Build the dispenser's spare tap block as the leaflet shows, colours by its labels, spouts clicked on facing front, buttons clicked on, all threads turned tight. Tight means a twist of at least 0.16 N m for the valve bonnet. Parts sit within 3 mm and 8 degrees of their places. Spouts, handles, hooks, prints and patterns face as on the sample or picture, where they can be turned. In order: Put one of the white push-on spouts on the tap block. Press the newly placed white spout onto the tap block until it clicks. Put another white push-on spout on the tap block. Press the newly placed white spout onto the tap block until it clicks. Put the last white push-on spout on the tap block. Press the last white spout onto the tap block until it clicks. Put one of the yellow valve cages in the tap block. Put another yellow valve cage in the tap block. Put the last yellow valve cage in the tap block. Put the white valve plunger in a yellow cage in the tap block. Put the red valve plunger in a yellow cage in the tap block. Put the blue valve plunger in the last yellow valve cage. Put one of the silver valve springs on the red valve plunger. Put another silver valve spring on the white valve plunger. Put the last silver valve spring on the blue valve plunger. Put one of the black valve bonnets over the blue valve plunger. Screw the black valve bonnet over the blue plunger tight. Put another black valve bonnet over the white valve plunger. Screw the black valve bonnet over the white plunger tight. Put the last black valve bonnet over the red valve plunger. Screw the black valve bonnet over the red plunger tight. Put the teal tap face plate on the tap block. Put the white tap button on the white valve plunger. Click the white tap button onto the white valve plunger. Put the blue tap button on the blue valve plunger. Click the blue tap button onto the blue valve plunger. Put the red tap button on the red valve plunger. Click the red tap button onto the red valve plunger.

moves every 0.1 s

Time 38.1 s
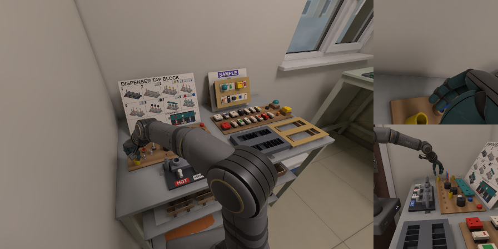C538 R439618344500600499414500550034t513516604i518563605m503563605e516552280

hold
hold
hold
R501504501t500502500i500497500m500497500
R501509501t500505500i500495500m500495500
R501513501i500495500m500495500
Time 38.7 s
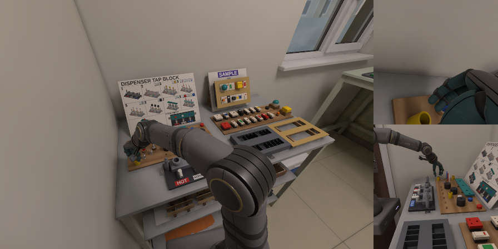C538 R439619345500600500414500550029t513518604i518560605m503560605e516552281

R501514501t500504500i500495500m500495500
Rt500504500i500495500m500495500
R501505501t500504500i500494500m500495500
R501501501t500504500i500494500m500495500
Rt500499500i500494500m500499500
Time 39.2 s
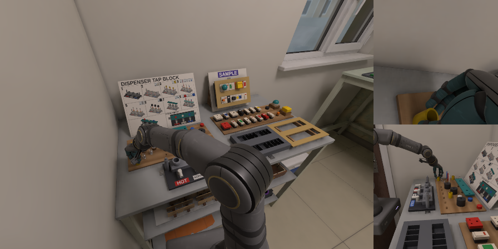C538 R439623345500600500414500550017t513523605i518552606m503553606e516552282

Rt500501500i500497500m500499500
Rt500506499i500498499m500498499
hold
Ri500498499m500497499
R502496500m500496499
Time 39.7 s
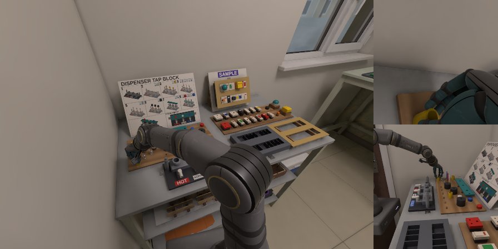C538 R439623345500600500414500550015t513524605i518550605m503553606e516552282

R503489500
R513480499500502500500
R528472498500505500500
R544467496500510500500
R553466495500513499500
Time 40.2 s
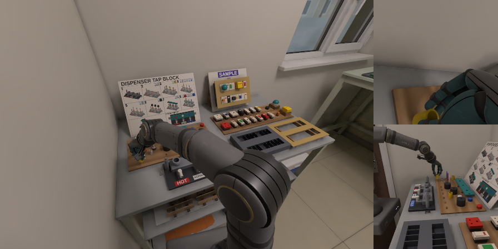C538 R446615344500600500416500554015t513524605i518550605m503553606e520550275

R557467495500515499500t500506498i499497499
R557467495499516499500
R558468495499516499500
R557468495499516499500i500497499
R552477496499513499500
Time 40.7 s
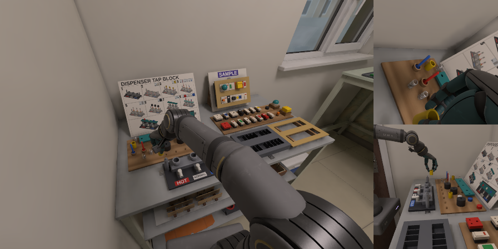C538 R469602342500600499430501571014t513524604i517550605m503553606e527549257

R544489497499509499500
R532507498
R519521499
R509528500
R503528501
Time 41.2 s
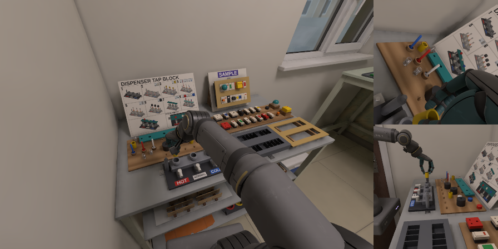C538 R482604340501600499436502577014t513524604i518550605m503553606e530550251

R501521501
R500512501
R500505500
hold
hold
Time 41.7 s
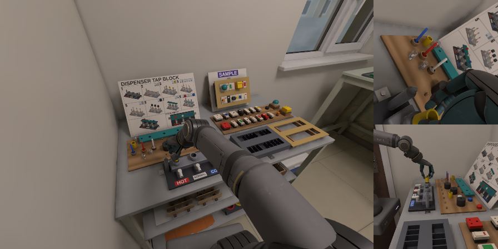C538 R482610340501600499436502577014t513524604i518550605m503553606e530550251

hold
R501500501501500500500
R501501501502501501500
R501502501
R501504501t499506499m501496498
R501506501
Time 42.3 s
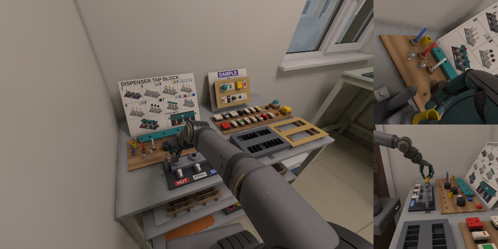C538 R482610341500600500437500577014t513524604i518550605m503553606e530550251

R500507501
R500507500
R500506500
R501506500
R501506501
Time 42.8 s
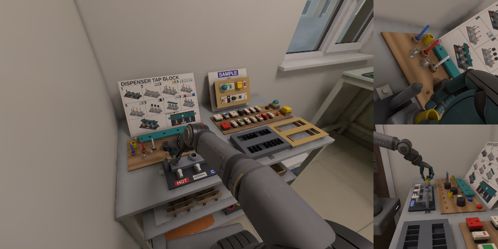C538 R482613340500600500437500577014t513524605i518550605m504553606e530550251

R500506501
R500506501
R500505501
hold
hold
